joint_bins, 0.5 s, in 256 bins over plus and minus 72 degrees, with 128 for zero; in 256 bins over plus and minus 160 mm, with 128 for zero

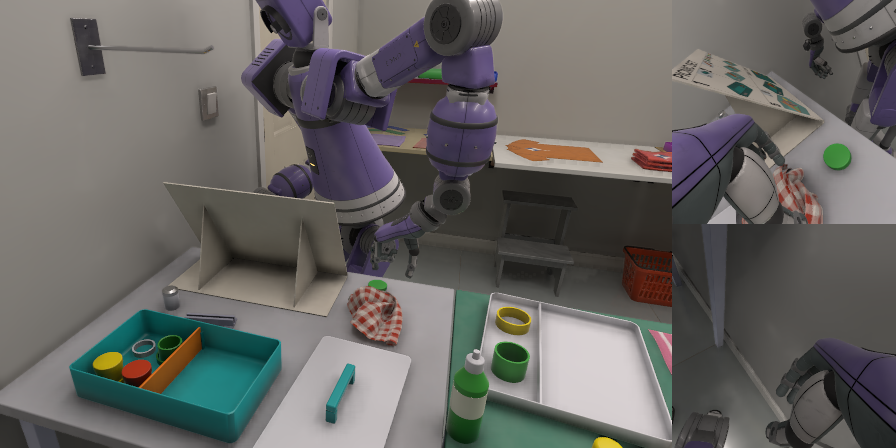R joints -24 13 -10 119 -7 -64 41, 141 -178 684, -37 15 -92, 84 -36 -40, 30, tips 15 24 124, 21 69 126, 4 69 125, -12 70 122. L joints 32 126 -112 130 36 35 -12, 28 370 923, 1 0 -100, -63 78 0, 39, tips 15 -10 124, 15 -84 125, 7 -44 74, -10 -40 66. Torso joints 483. Base. Camera 536 1051 1388, -44 -81 -40, -88 47 2

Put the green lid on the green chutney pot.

128 128 128 128 128 128 128 80 128 128 128 128 128 128 128 128 128 128 128 128 138 115 119 141 121 98 103 105 128 128 128 128 128 128 128 128 128 128 128 128 128 128 128 128
